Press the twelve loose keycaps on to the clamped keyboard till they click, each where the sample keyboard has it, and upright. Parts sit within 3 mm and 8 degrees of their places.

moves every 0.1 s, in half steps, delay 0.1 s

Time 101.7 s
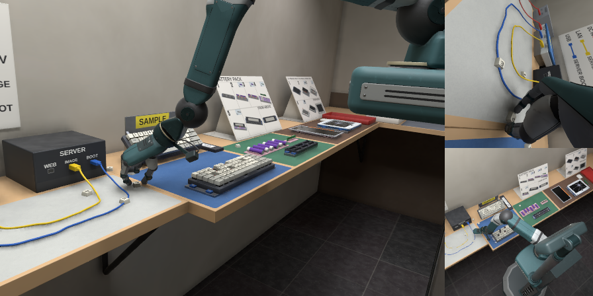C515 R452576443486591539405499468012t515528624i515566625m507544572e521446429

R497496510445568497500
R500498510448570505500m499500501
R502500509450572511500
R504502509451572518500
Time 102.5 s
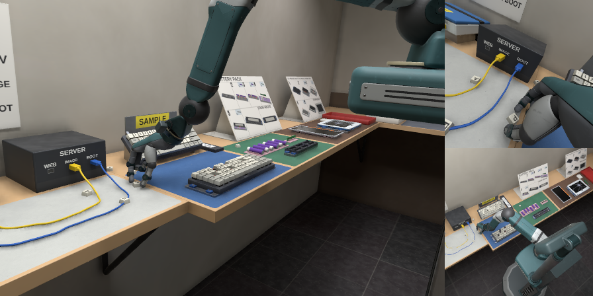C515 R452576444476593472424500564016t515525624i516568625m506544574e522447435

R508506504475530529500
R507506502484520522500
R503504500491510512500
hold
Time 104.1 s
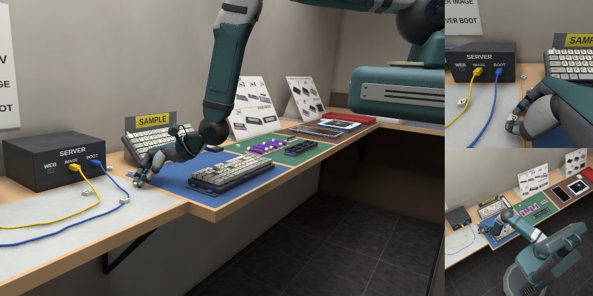C515 R453577444449578464441499581005t516532624i516559626m506544574e520454436

R493498498535460463500
R493498498536454468500m500500498
R492498496537452472500t497500500
R494498495535450476500
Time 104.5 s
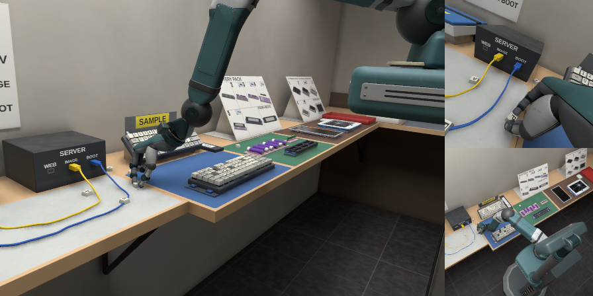C515 R453577444482595476419499558005t518531624i516560625m506544573e522447435

R495500494535448480500
R495500494537448486500
R498500494538446491500m500500499
R500502493538446494500
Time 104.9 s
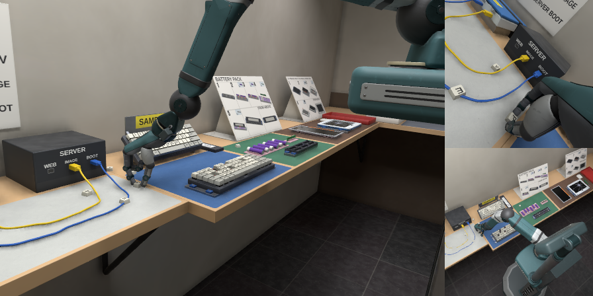C515 R452576444499600499403499523006t516531624i516559625m506544572e522446433

R501502492539448498500
R501504492538448501500t499501499
R502504493542450506500
R505504494543452510500
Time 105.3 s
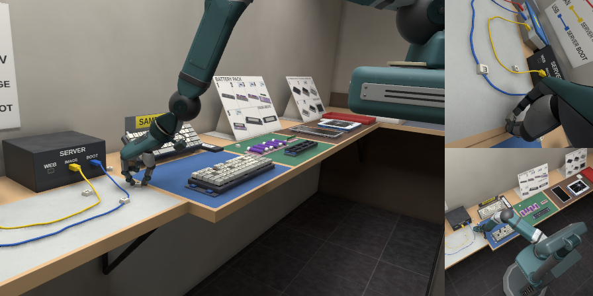C515 R452576443495596528401500483006t515531624i516559625m506544572e521446430

R507506492543456513500t500502500
R507506492541460517500
R506506495533470517500t501502500
R503504498524480512500
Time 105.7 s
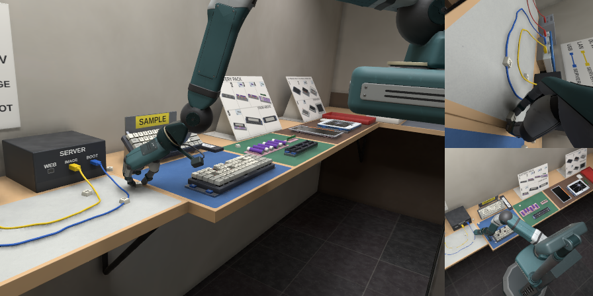C515 R453577443473582550412500453006t515531624i516559625m506544572e520448428

R502502499512490506500
hold
hold
Rt500501500
R500498503497502500500
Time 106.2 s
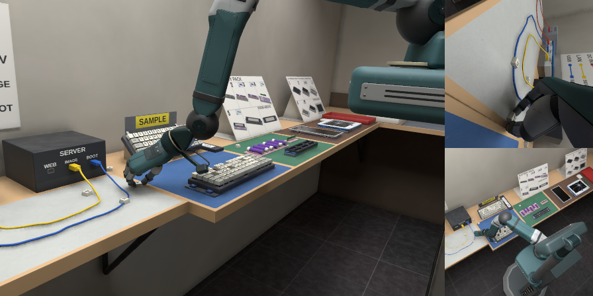C515 R453577443466577555415500447006t515531624i516559625m506544572e519450427

R500496503488510494500t500499500i500501500
R497494502476520488500t500497500i500504500
R494494505462534484500t500494500i500506500
R493494508451548482500i499507500m500500501
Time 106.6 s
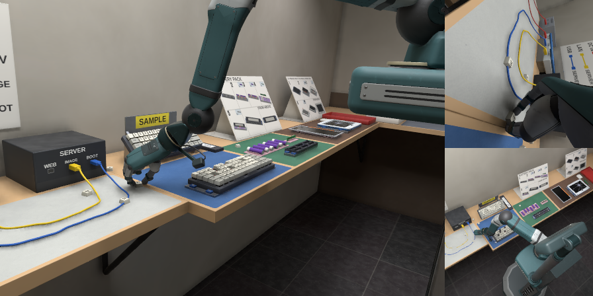C515 R453576443474583550411499454007t515530624i516560625m506544572e520448428

R494492509445560487500t500497500m500500502
R496494511443568491500i499503500
R499496511443574498500i500502500
R500498510445576507500m500500501
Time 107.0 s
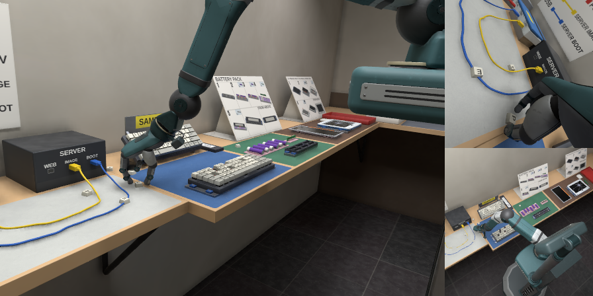C515 R453576444500599514400499502015t515525624i515567625m506544573e521445431

R504500509447576516500
R507502510447576523500
R510504510449572532500
R513508507450566540500
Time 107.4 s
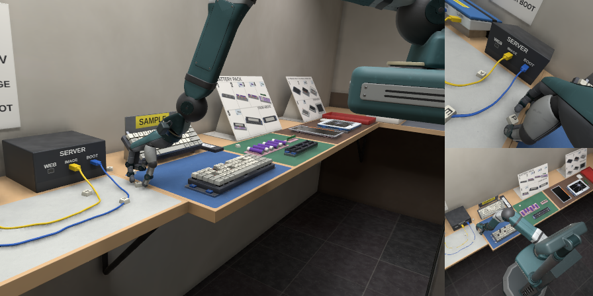C515 R453576444484596477417499556016t515525624i516568625m506544574e522446434

R512510506455556547500
R511508504462544546500
R510508503472530536500
R508506501482518526500
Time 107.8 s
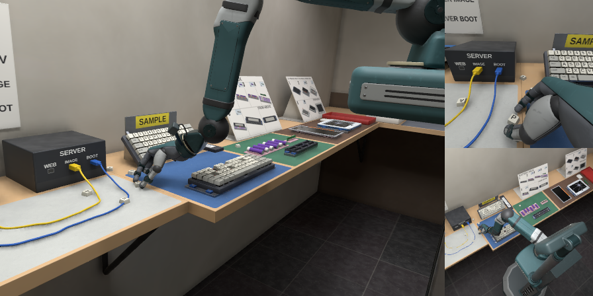C515 R454577444445575463445500583016t515525624i516568625m506544574e521453436

R503504500492508516500
R500502500498502507500
hold
hold
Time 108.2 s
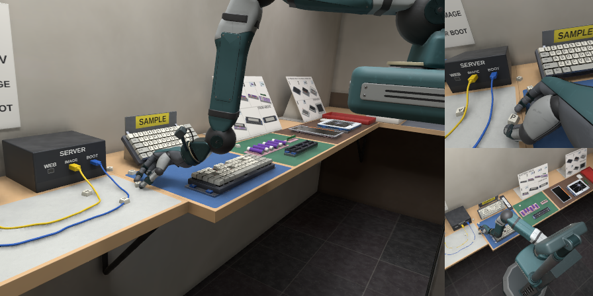C515 R454577444436567462449500586016t515525624i516568625m506544574e520458437

R503500500t500505500i500497500
R504500499
Ri500497500
Rt499504500i499497500
Rt499504500i499497500
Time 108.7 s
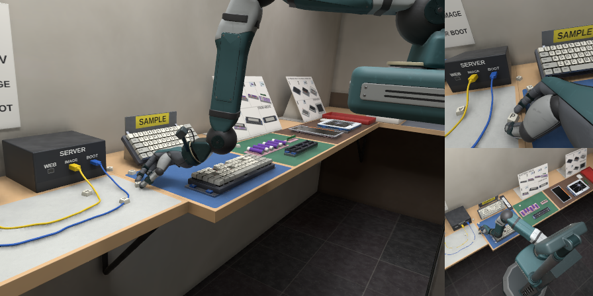C515 R455577444436567462449500586010t516530624i516566625m506544574e520457437

Ri500496500
Rt500504500i501496500
R500500500500498497500t500504500i501496500
R497500500507494487500t500501500i500499500
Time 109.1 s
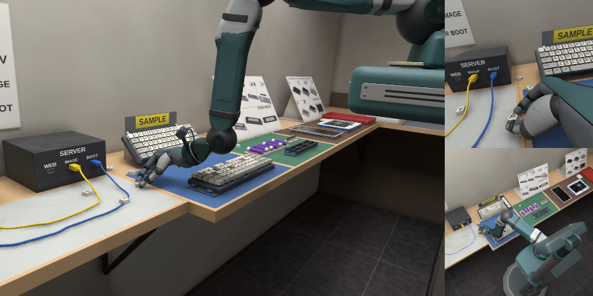C515 R455577444436567462449500586005t516533625i516562625m506544574e520457436

R494498499516486478500m500500499
R494498499524476466500t499501499m500500498
R492496499531466461500
R493496498534458462500
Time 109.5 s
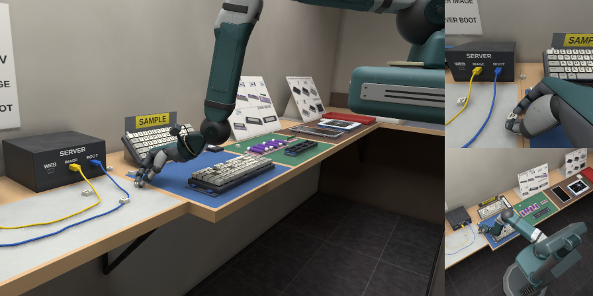C515 R454577444451579464440499580004t517533625i516562625m506544573e521452436

R492498496536454465500
R492498496535452470500
R494500495536450475500
R495500494537448479500
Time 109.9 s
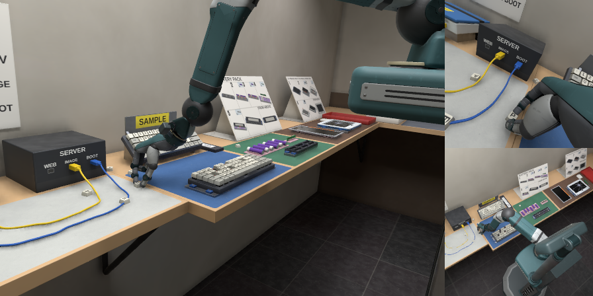C515 R454577444484596477417499556004t517534624i516562625m506544572e522446434

R497500492536446485500
R497500492537446489500
R500502493538446494500
R500502493540446497500
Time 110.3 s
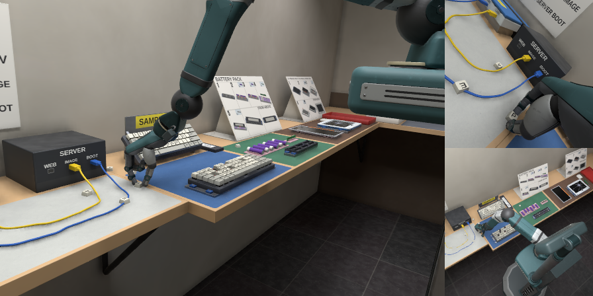C515 R454576444500600502402500519005t516534624i515562625m506544572e522445432

R501504492540446500500
R504504492541450504500
R504506492539454508500
R504506495532464508500
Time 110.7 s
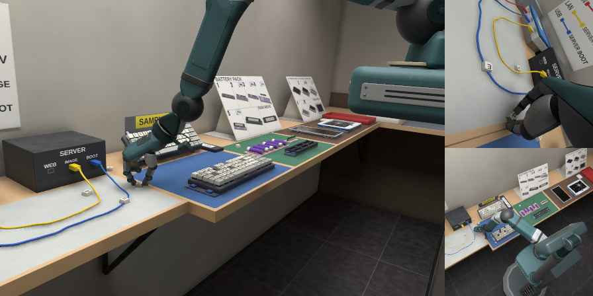C515 R454576443493595531402500480005t515534624i515562625m506544572e521445430

R506502498523478507500
R516484508
R532464518500506500500i500498499m500500499
R555456536493516498500
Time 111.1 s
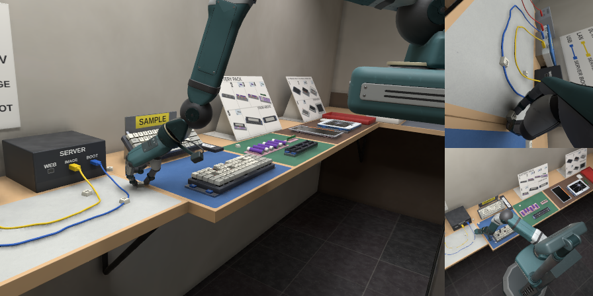C515 R455575444482588544408500462005t515534624i515562625m506544572e521445429

R576464550490524497500
R589472560488528497500
R594478567488532497500
R598480569488534497500
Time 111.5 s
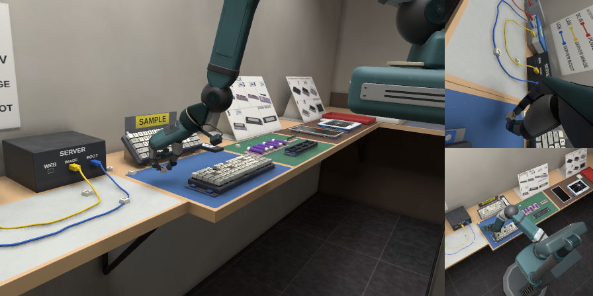C515 R470567453490591541403499477005t515533624i515561625m506544572e527434435

R599480570486536498500
R601480569486538498500
R599480570487540500500
R600482572488542501500
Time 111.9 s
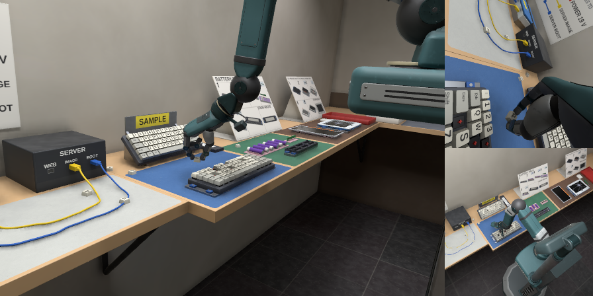C515 R489564465499594533400499499005t515533624i515561625m506544572e536426445

R599482570488542501500
R597486567488542501500
R587494562490540503500
R566510547492532503500
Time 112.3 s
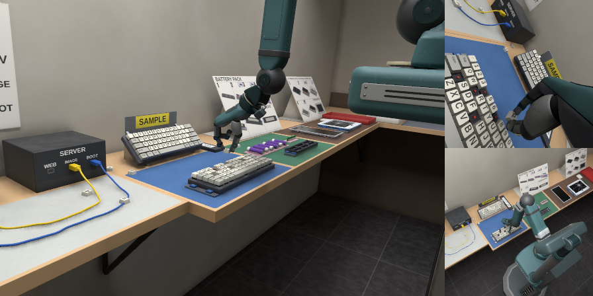C515 R512560479507597522406500533005t515533624i515561625m506544572e546420455

R544520534496520501500
R525516519497510500500
R509506508
hold
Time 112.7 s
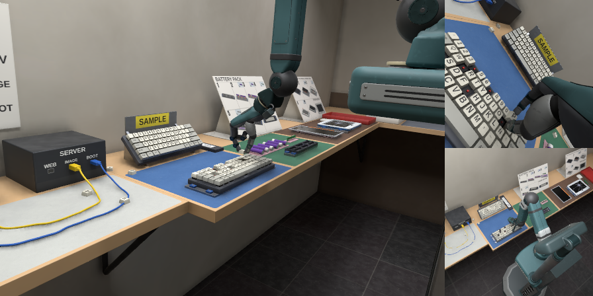C515 R522562486509598516412500548005t515533624i515561625m506544572e550422462

hold
hold
hold
R501500502
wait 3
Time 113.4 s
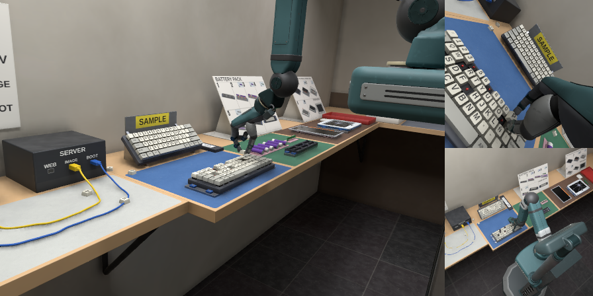C515 R522562487509598516413500549005t515533624i515561625m506544572e550422462

R500510503498506501500
R499520506495510504500
R499524506
R501522502498504501500
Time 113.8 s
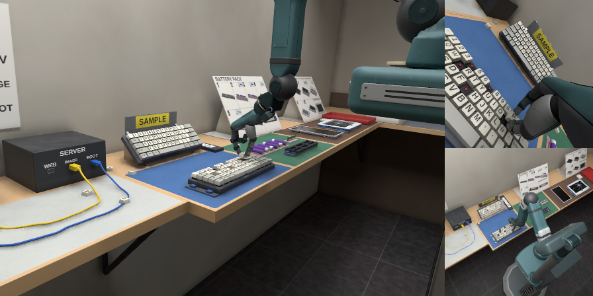C515 R522565487508599514415500552005t515533624i515561625m506544572e549424463

hold
hold
R500500500
hold
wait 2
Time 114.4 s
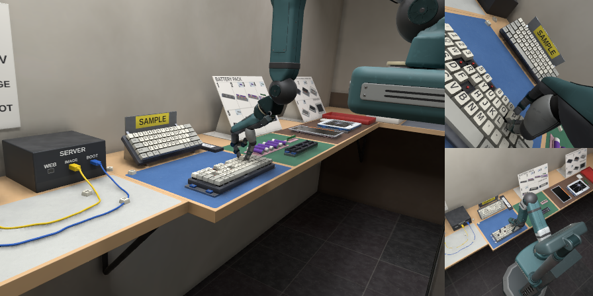C515 R522567487508599513415500553005t515533624i515561625m506544572e548427465

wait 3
Ri500499500
Rt501500500i500499500
Rt500498500i500502500
Rt500497500
Ri500502500
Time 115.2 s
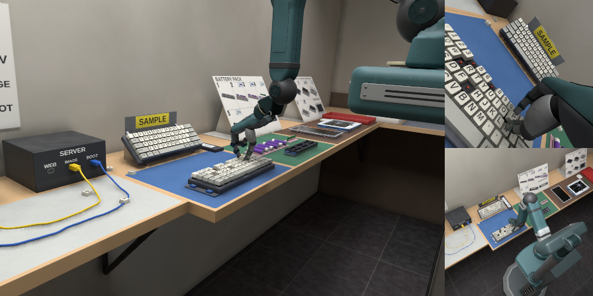C515 R522567487508599513415500553006t515532624i516562625m506544572e548427465

Rt500498500i500501500m500500501
R499496498t500498500
R500492500i499501500m500500502
R500492500
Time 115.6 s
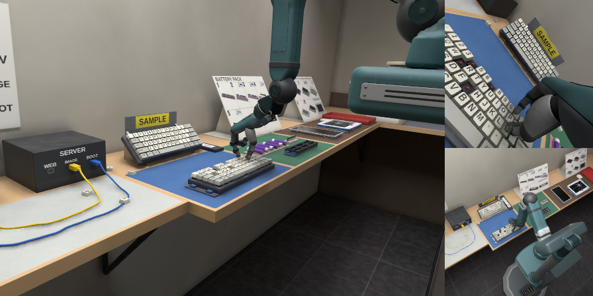C515 R522567487508599513415500553009t515530624i516563625m506544573e548427465

hold
Ri500501500
hold
hold
R492496503506502508500
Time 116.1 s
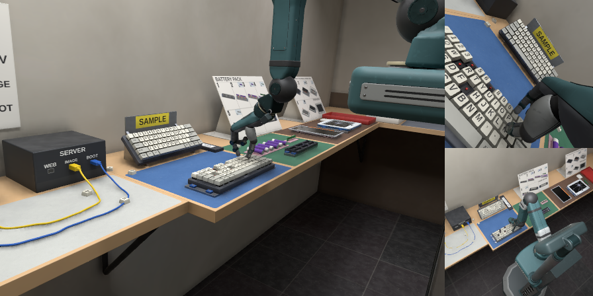C515 R522566487508599513415500553010t515529624i515564625m506544574e549426464

R485494507511502517500m500499501
R485496507511502517500
R489502506509502511500
R494508502505500506500
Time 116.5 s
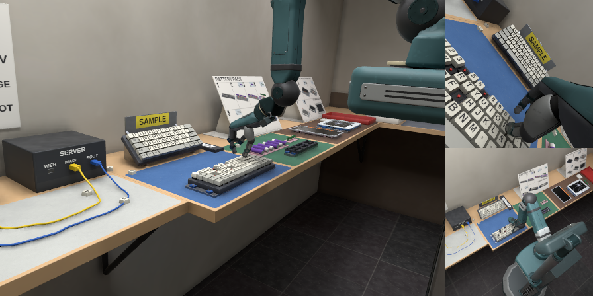C515 R519565489499598519417488554010t515529624i515564625m506543575e548428465

R497514500
R500518500
R500520500
R498520501
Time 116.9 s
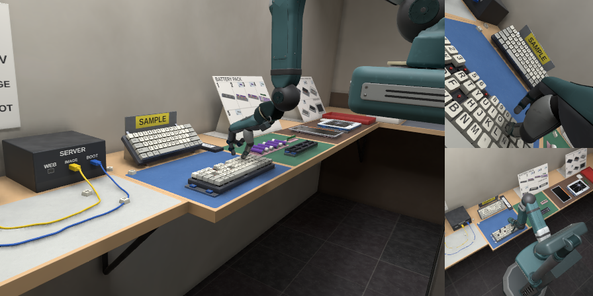C515 R519567489497598521417486554009t515530624i515564625m506543575e546431466

R497516502t501498501
R498498504
R498482504t502497502
R498480501
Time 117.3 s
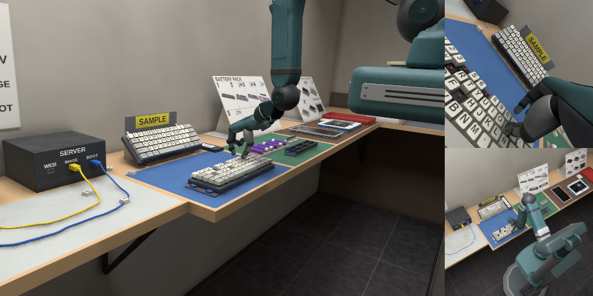C515 R519567489497598520417487554010t515529624i515564625m506543575e546430466

hold
Rt500501499
hold
R497496500499500498500t499497499i500504500
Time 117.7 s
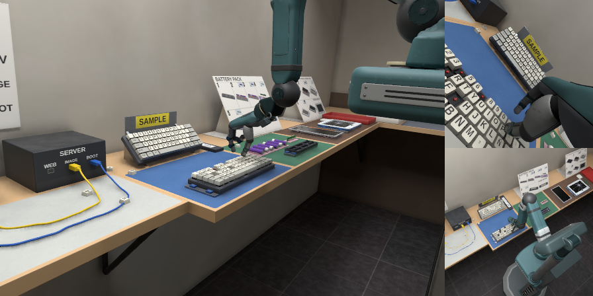C515 R518565489497598521417486554010t516529625i515564625m506543575e547428465

R482482496493496490500
R458470492486490485500
R428472482485488487500
R404478473487486493500
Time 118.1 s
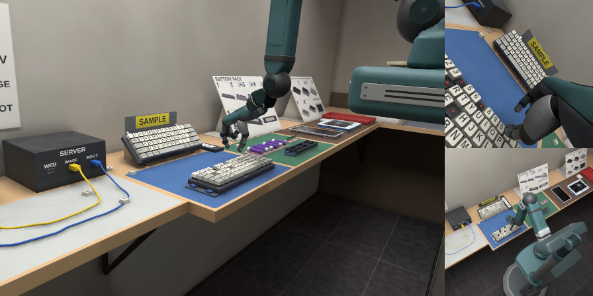C515 R513561487503599514414496550015t515525624i515568625m506543575e548423461

R389484467490488497500
R382490464492490503500
R381492463491492504500
R381494463491492504500
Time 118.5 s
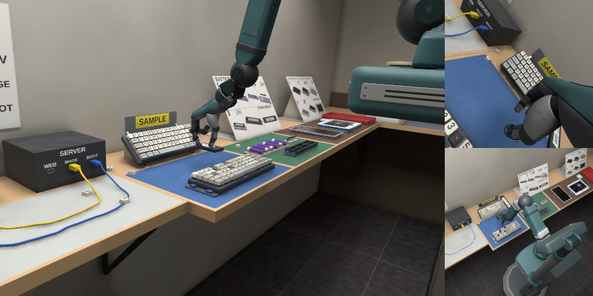C515 R492558482504600508410500544015t515525624i515568625m506543575e543422452

R381492463494494505500
R382494462494494505500
R385498462494496505500
R392506464494498505500
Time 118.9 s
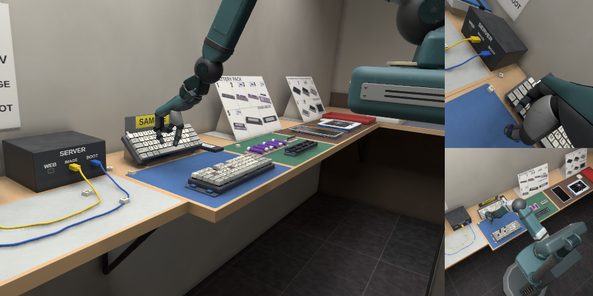C515 R464556473501600502408500538015t515525624i515568625m506543575e535428446

R407520471494498505500
R426536476495500504500
R452550484497500502500
R473556491
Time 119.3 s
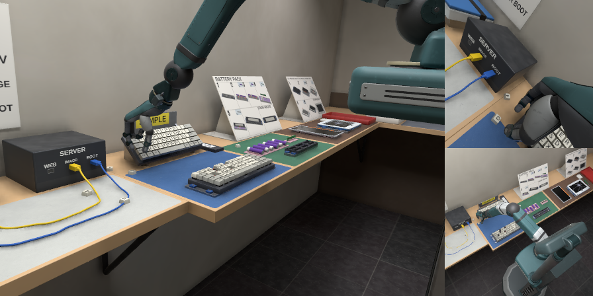C515 R445562467499600497407501538015t515525624i515568625m506543575e527439442

R488552497500500503500
R497546500
R500540500
R501534502
